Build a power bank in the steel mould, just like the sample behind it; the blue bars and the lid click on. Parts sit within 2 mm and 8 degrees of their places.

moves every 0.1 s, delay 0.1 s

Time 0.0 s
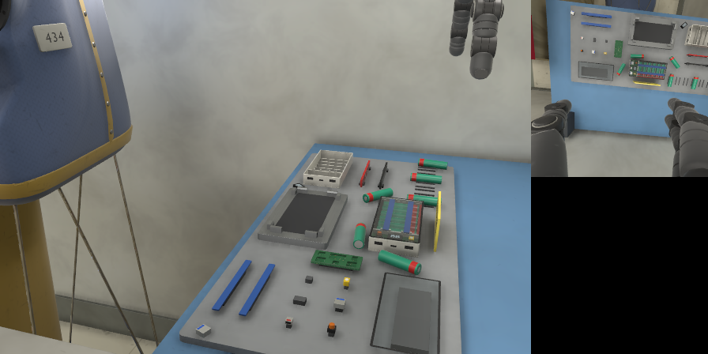C521 R566524423500600501526500597152t500408677i515590678m485590678e471418369

R499499501
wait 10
R499499502e503501500
Re504499499
Re506497497
Re507496496
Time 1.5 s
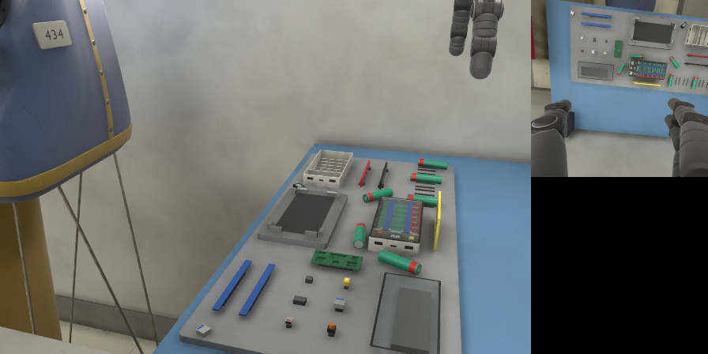C521 R566524423500600501526500597152t500408677i515590678m485590678e471418368

Re507495496
Re507494496
Re507493495
Re508493495
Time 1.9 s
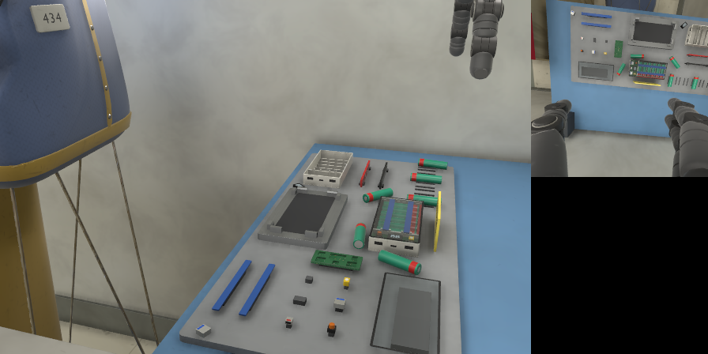C521 R566524423500600500526500597152t500408677i515590678m485590678e473415367

Re508493495
Re508492496
Re508492496
Re508492496
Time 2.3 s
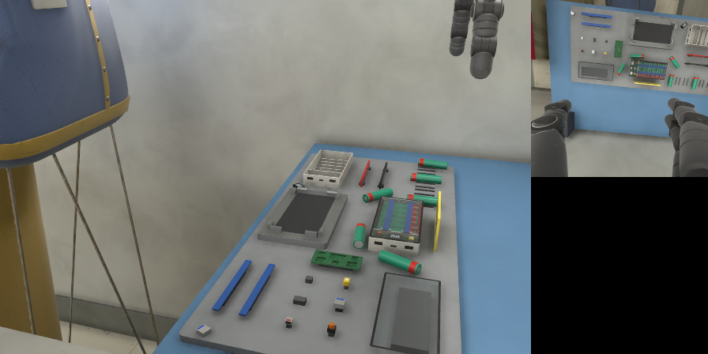C521 R566524423499600500526500597152t500408677i515590678m485590678e476410365

Re508492496
Re507493496
Re506495497
Re505497498
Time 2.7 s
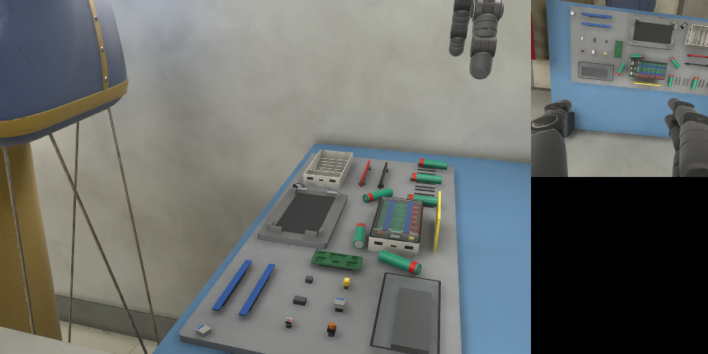C521 R566524423499600500526500597152t500408677i515590678m485590678e478406364

R499497502e504498498
Re503499498
hold
hold
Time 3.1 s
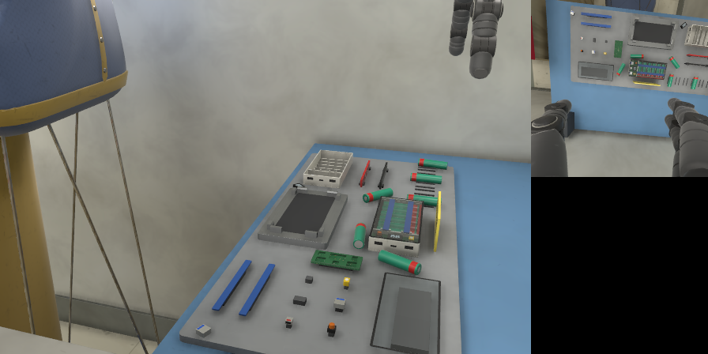C521 R566524423500600501526500597152t500408677i515590678m485590678e480404363

hold
hold
hold
B497506502
B491517505
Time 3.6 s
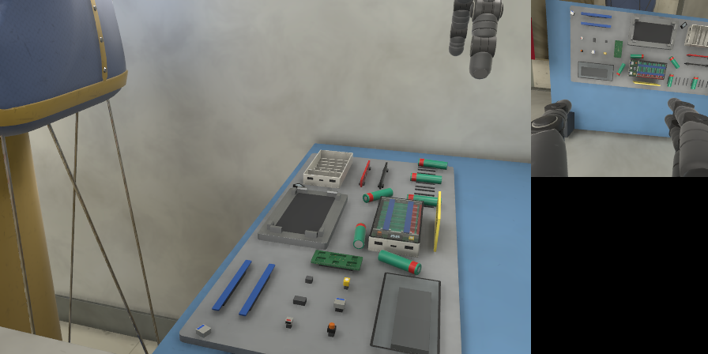C521 R566524423500600501526500597152t500408677i515590678m485590678e480404363

B484529507
B478539510
B474547513
B471552514
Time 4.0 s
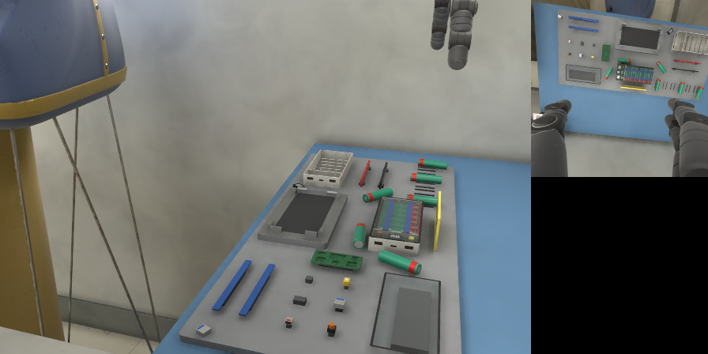C521 R564524443500600501524499597152t500408677i515590678m485590678e479403378

B470554514
B472551514
B475545513
B480536510
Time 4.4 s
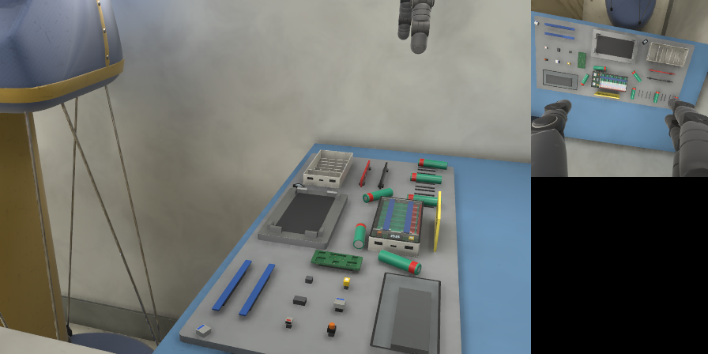C521 R559524475500600500519500598152t500408677i515590678m485590678e477404406

B486525507
B494512503
hold
hold
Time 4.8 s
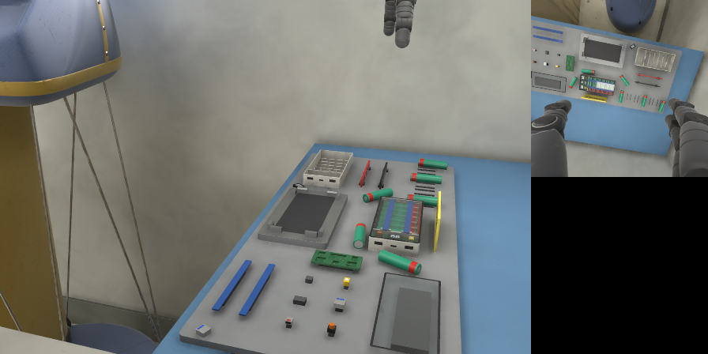C521 R557524488500600500518500598152t500408677i515590678m485590678e476404420

hold
hold
hold
hold
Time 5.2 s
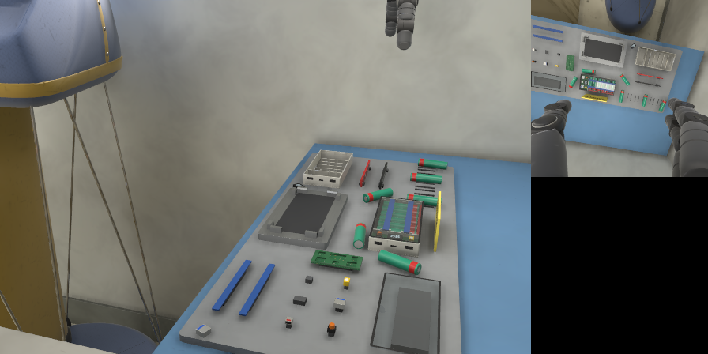C521 R558524486500600501518499598152t500408677i515590678m485590678e476404420

hold
hold
R498503504500497500500t500507500i500493500m500493500
R495508509500493500500t500512500i500488500m500488500
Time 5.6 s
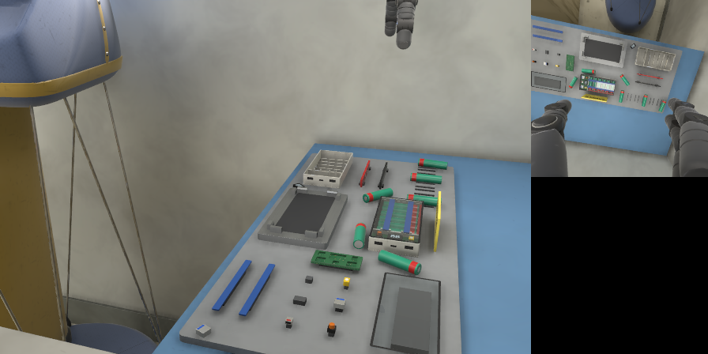C521 R557524487500600501518500598152t500408677i515590678m485590678e476404420

R492517515500487500500t500511500i500489500m500489500
R489526520500482500500t500509499i500490499m500490499
R487533525500477500500t500507500i500489500m500489500e514511512
R486536527500475499500t500506500i500489500m500489500e515511515
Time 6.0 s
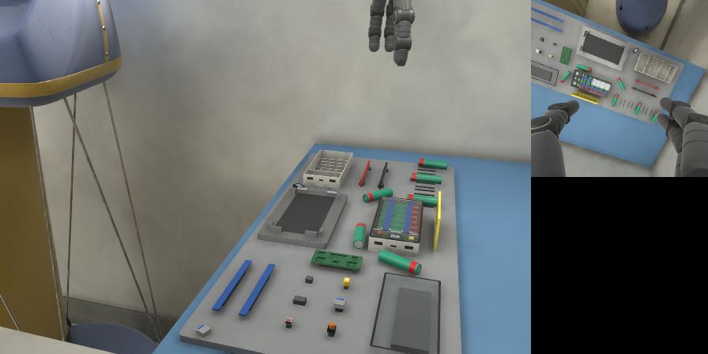C521 R554533493499600500496500600129t500423677i515575678m485575678e479406422

R485538528500474499500t500506500i500488500m500488500
R484539527500474500500t500507500i500496500m500496500
R485537527500474500500t500507500i500496500m500496500
R485537527500474500500t500508500i500497500m500497500e517516520
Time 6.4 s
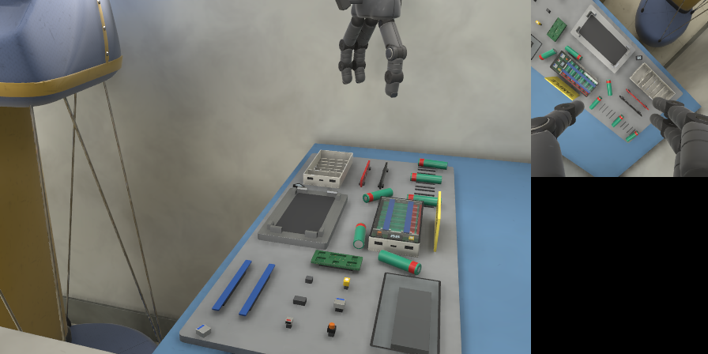C521 R548550504499600500459500591110t500431677i515564678m485564678e485411429

R486537528501474499500t500499500e516515521
R485538528501473499500t500508501i500489500m500489500e516516522
R484538528500473500500t500503500i500499500m500499500e519528516
R485538527500474500500t500509500i500495500m500495500e520537511
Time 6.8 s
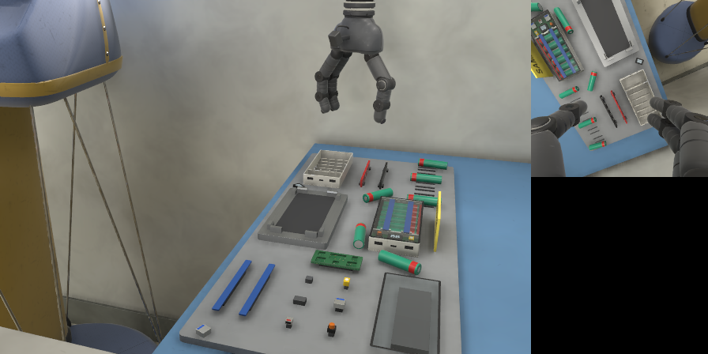C521 R542566516500600500427500568097t500437678i515557678m485557678e492417439

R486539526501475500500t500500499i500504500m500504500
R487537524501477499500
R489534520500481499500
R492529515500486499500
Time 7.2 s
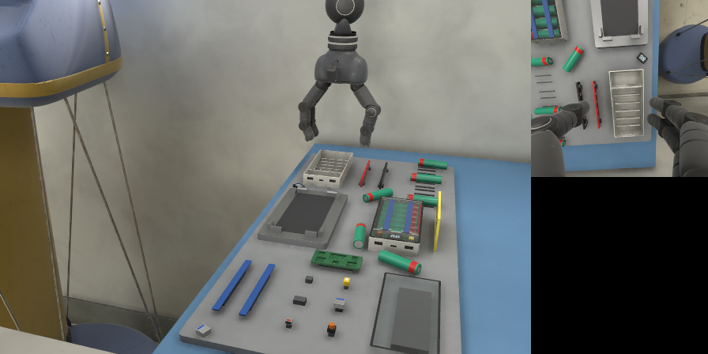C521 R537583526500600500408500539098t500439677i515559678m485559678e500429446

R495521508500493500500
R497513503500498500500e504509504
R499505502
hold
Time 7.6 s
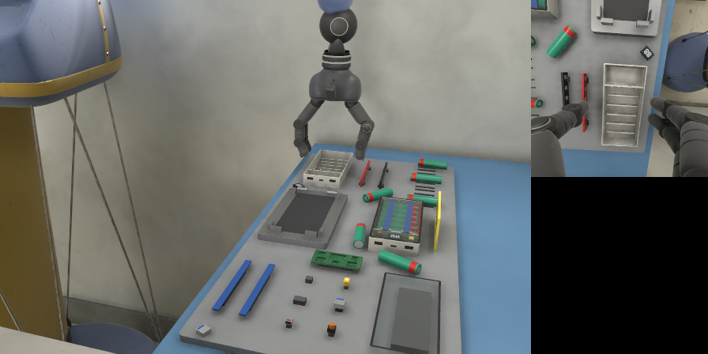C521 R535592528500600500404500529099t500438677i515560678m485560678e503435451

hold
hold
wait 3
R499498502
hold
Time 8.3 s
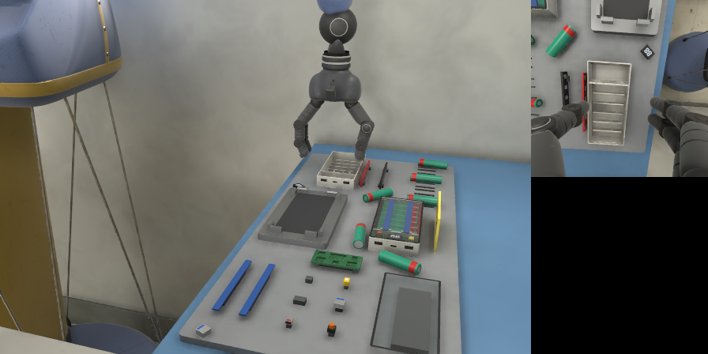C521 R535591529500600500405500530099t500438677i515560678m485560678e503435452

hold
hold
R494499504
R489499509
R481503515
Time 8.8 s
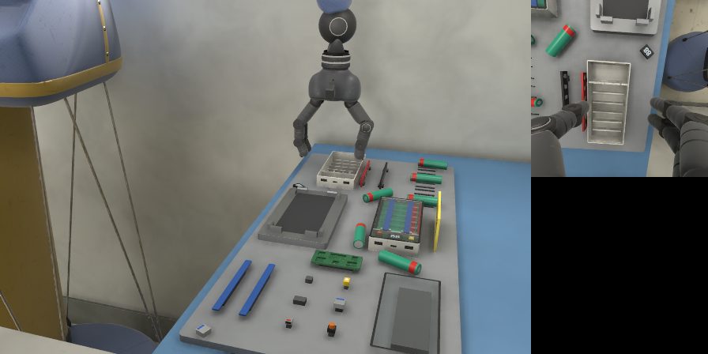C521 R535591529500600500405500530099t500438677i515560678m485560678e503435452

R476507519
R477513518
R482516514501501500500e506515511
R490514508
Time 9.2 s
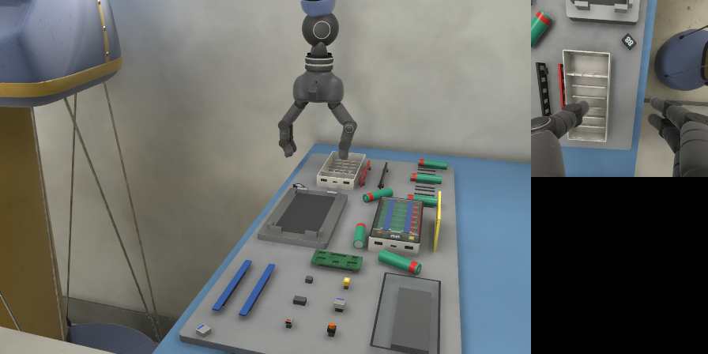C521 R526594536500600499404500530099t500438677i515560678m485560678e505438456

R496508503500500500500
R497503501
R496500502
R494499503
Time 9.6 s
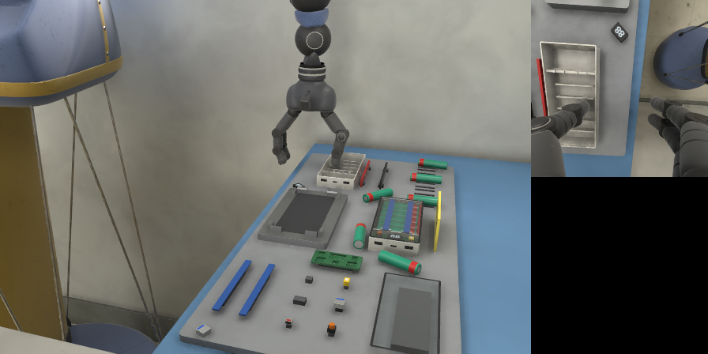C521 R524599538500600500405500530099t500438677i515560678m485560678e506441458

R491499504
R490499505
R489499505
R489499505
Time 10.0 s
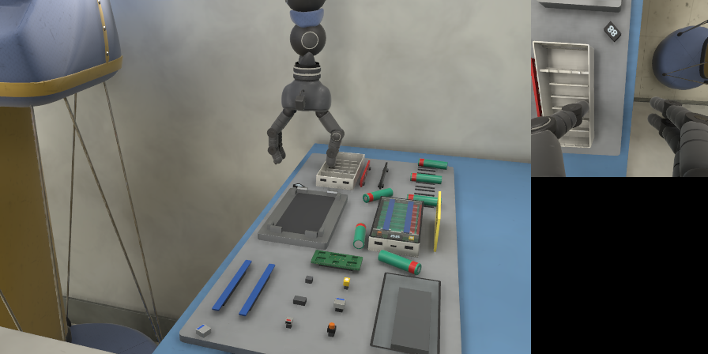C521 R521599539500600500405500530099t500438677i515560678m485560678e506441458

R489499505
R490499505
R490499504
R492499504
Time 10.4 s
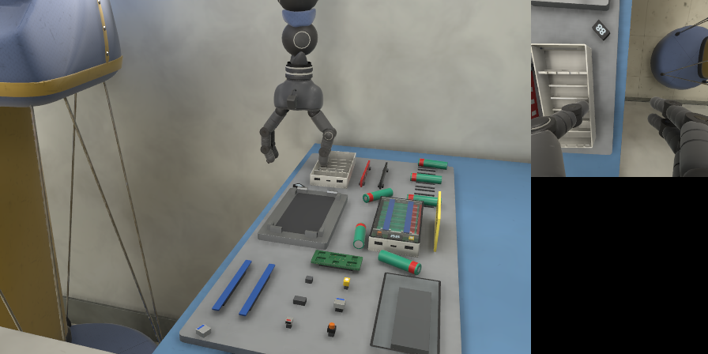C521 R516599540500600500405500530099t500438677i515560678m485560678e506442459

R495499503
R499499502
R501497500
R502494500
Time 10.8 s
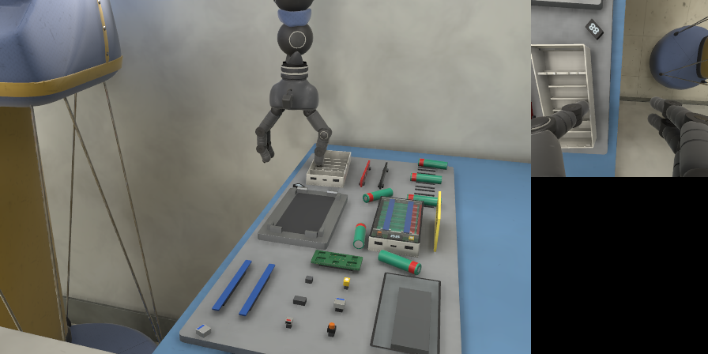C521 R514599541500600500405500530099t500438677i515560678m485560678e506442460

R503491500e498493498
R502490500
R501489500
R503486498
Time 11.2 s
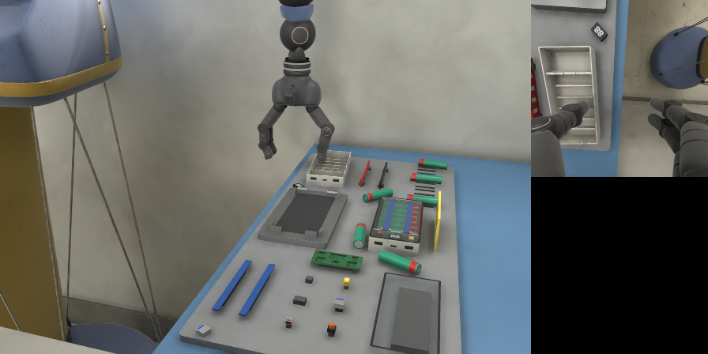C521 R516596541500600500405500530099t500438677i515560678m485560678e506439459

R509484495
R518488488
R526494483e497498487
R531498480e497499488
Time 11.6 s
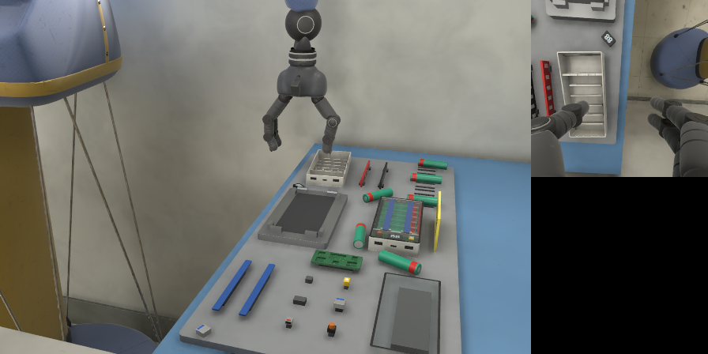C521 R520591538500600500405500530099t500438677i515560678m485560678e504435456

R530499482e498500489
R523499486e499502492
R514498491
R505499497
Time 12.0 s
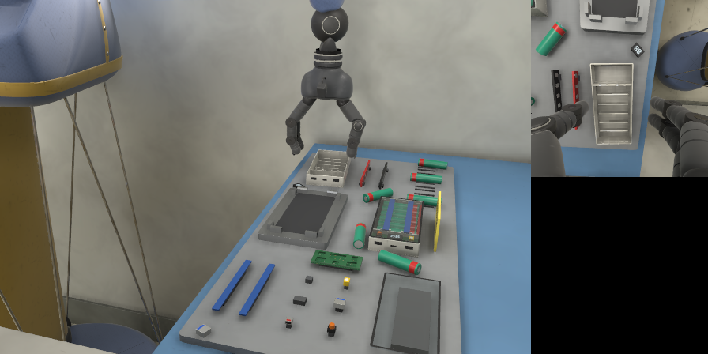C521 R531591531500600500405500530099t500438677i515560678m485560678e503435451

hold
hold
hold
hold
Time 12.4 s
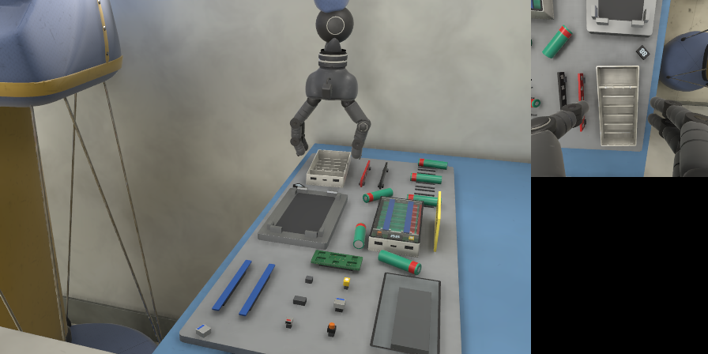C521 R533591529500600500405500530099t500438677i515560678m485560678e503435451

R500501501500498500500t500503500
R501504501500496500500t500507500i500496500m500496500
R501510501500495500500t500502500i500499500m500499500
R500514501500495500500t500505500i500496500m500496500e505520497
R499517501t500499500i500498500m500498500e506530492
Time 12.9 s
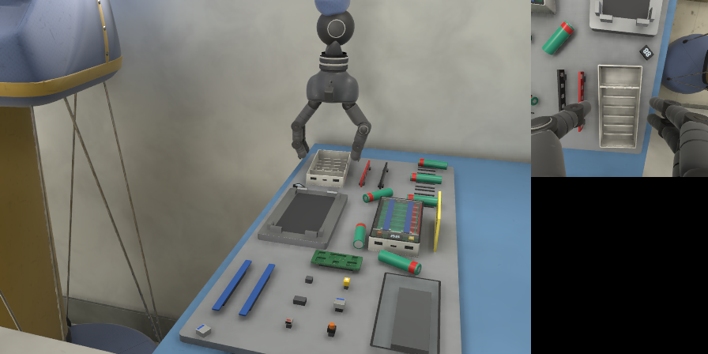C521 R534593529500600500403500526093t500443677i515558678m485558678e503436452

R499516500t500501500i500497500m500497500e505527492
R500511501t500498500i500499500m500499500
R500506501t500499500
Ri500501500m500501500
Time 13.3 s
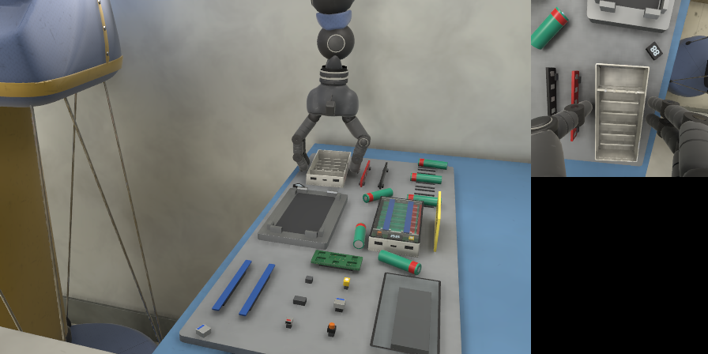C521 R534600529499600500403499523090t500443677i515556678m485556678e505445449

R498501501
Rt500504500i500496500m500496500
Rt500511498i500489498m500489498
Rt500503500i500497500m500497500
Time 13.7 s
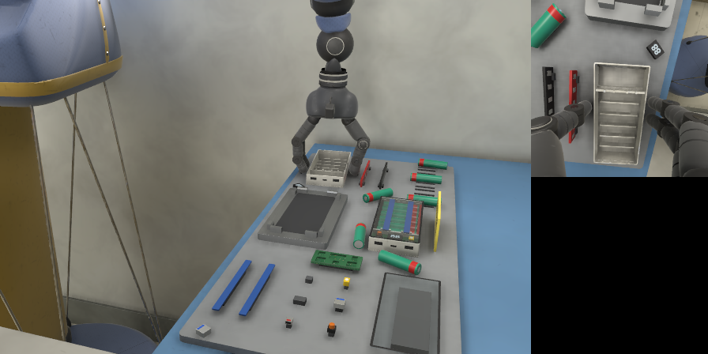C521 R534601529500600500403500523090t500443677i515556678m485556678e506446449

Rt500502500i500498500m500498500
Rt500504501i500496501m500496501
Rt500510500i500491500m500491500
Rt500514499i500489499m500489499
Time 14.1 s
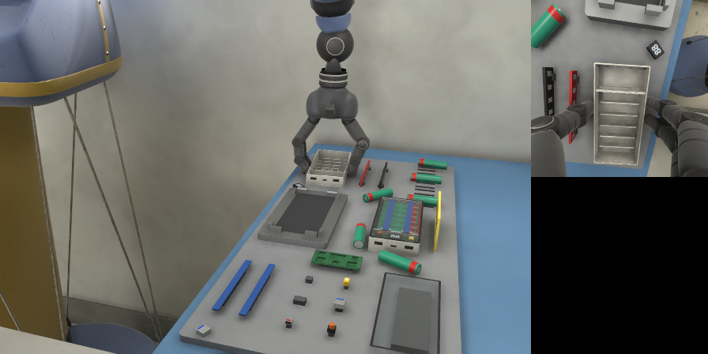C521 R534601529500600500403500523079t500448676i515550678m485550678e505446449

Rt500514498i500489499m500489499
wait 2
R499493501
R499488501
R499481499
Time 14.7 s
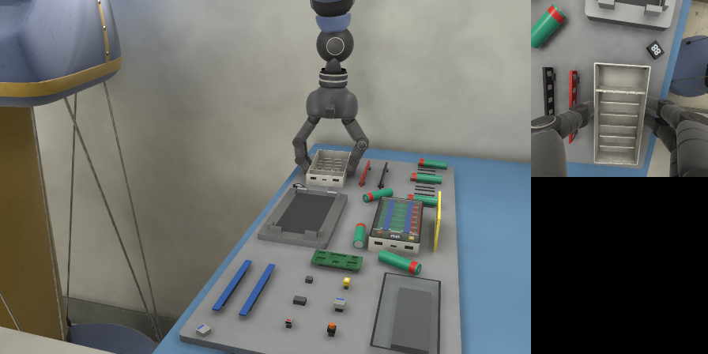C521 R534600529500600500403500523075t500451676i515548678m485548678e505446449

R499478495
R497481484
R494490473500501500500e490490474
R492496460e487493465
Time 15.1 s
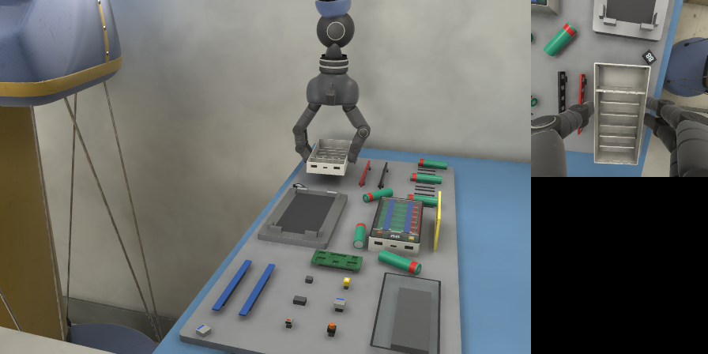C521 R534593526500600500403500523075t500451676i515548678m485548678e503440445

R490498452500501500500e484495458
R489499447500501501500e482497455
R489498448500501501500e480497455
R490498448500502501500e479497458
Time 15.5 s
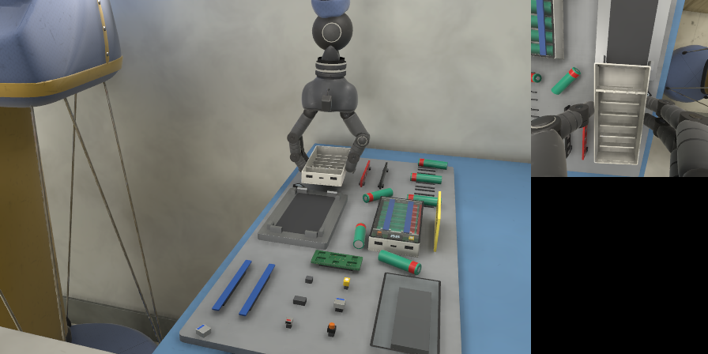C521 R530592509500600501403500525075t500451676i515548678m485548678e496437428

R490498449e477498457
R490499448e476499458
R490499449500501500500
R490499452e471517450
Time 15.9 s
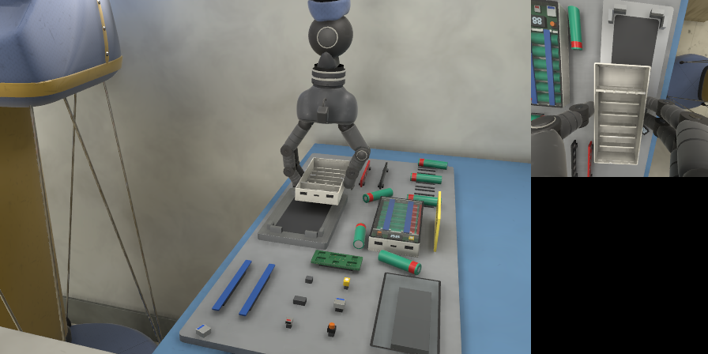C521 R526592484499600501404499526075t500451676i515548678m485548678e487435410

R491498457500501500500e469533446
R493499468e474535455
R496499481499501501500e484528472
R498499493e494517488
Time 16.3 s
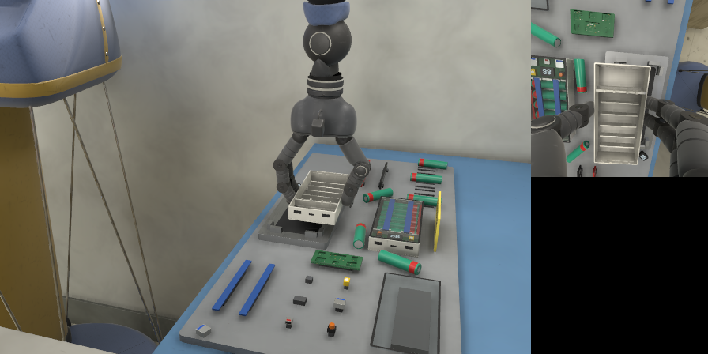C521 R523592465499600502404499528075t500451676i515548678m485548678e474445389

Re499507497
R500498502
hold
hold
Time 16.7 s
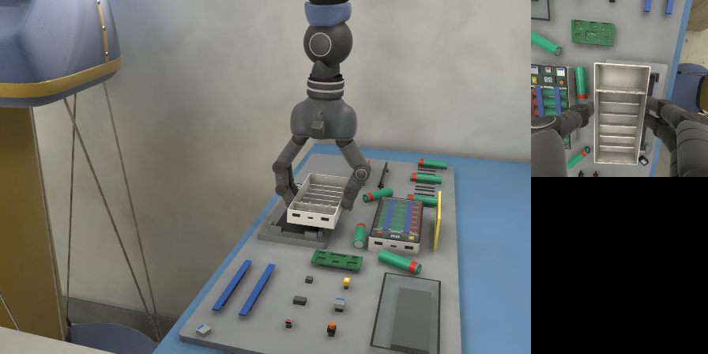C521 R522592463498600501404498528075t500451676i515548678m485548678e473448386

hold
hold
hold
hold
hold
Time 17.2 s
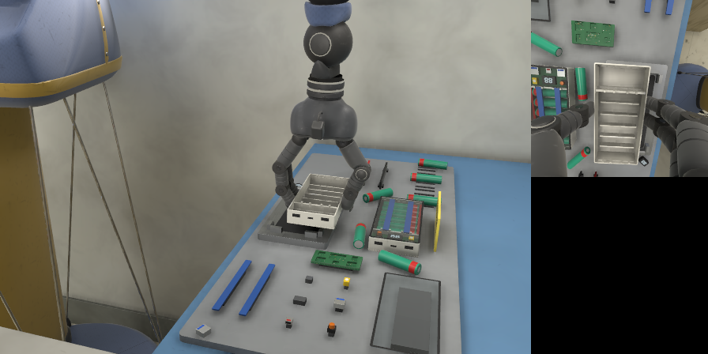C521 R522592463498600501404498528075t500451676i515548678m485548678e473448386

R499498502
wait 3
R497499503500500498500
R494500507501501497500
R490501511501501496500e495515491
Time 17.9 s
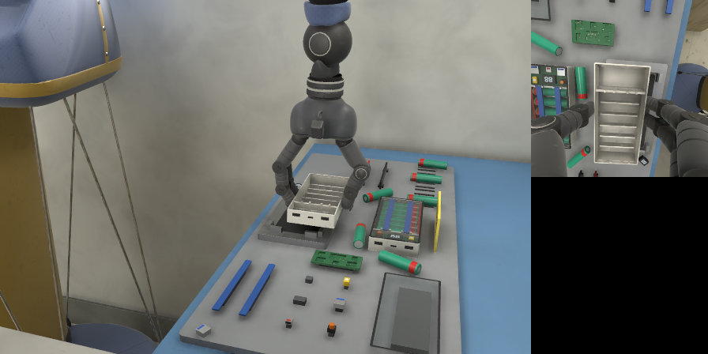C521 R522592464499600501404499528075t500451676i515548678m485548678e472448386

R488502514501501494500e492523486
R489502512501501495500e494519490
R492501508500500497500e498510496
R496502505500500498500
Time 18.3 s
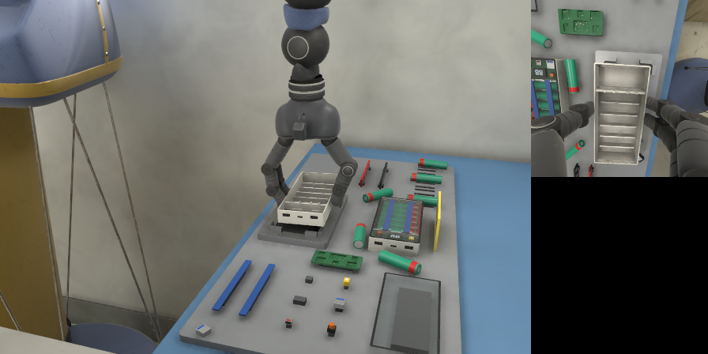C521 R518593468506600503405504530075t500451676i515548678m485548678e470455382

R497504503
R497503500
R496500499
R495498498
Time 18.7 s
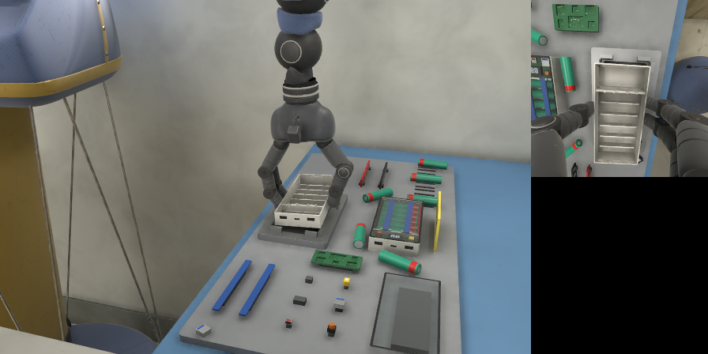C521 R517595469508600503405507530075t500451676i515548678m485548678e470456382

R495498498
R498501499499500503500
R501503501498500506500
R502504503498500507500
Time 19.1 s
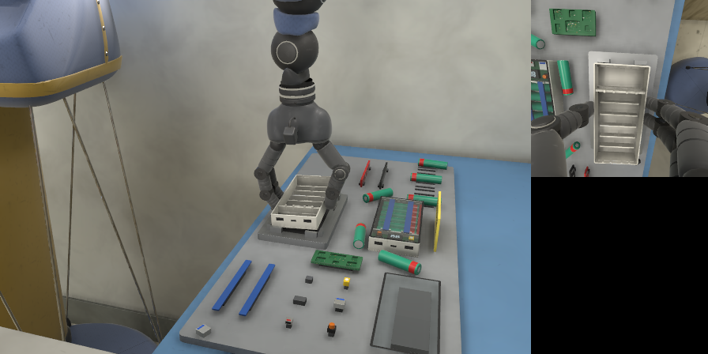C521 R516595468507600502405505530075t500450676i515548678m485548678e470456381

R502503503499500505500
R501503502
R501502502t500510499i500492499m500492499
R500501502t500503500i500497500m500497500
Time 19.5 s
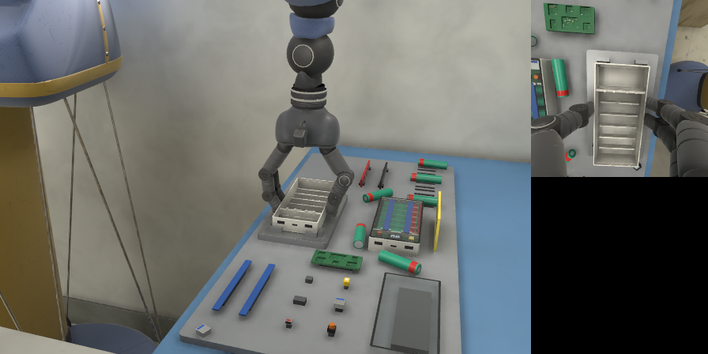C521 R516597468499600501405499530075t500451676i515548678m485548678e474457385

Rt500499500i500501500m500501500
Rt500498500i500502500m500502500
Rt500497500i500503500m500503500
Rt500496500i500504500m500504500
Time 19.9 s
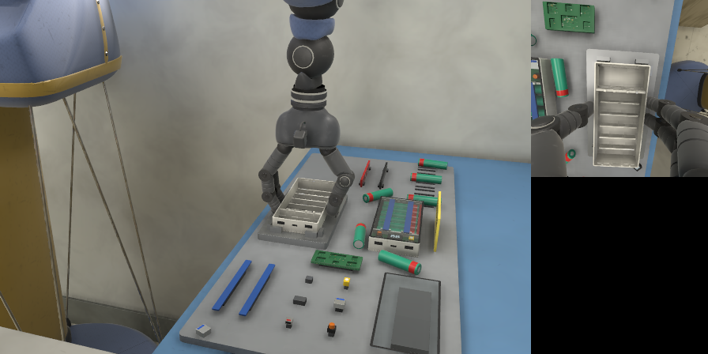C521 R516597468499600501405499530077t500449676i515549678m485549678e474457385

Rt500494500i500505500m500505500
Rt500496500
hold
hold
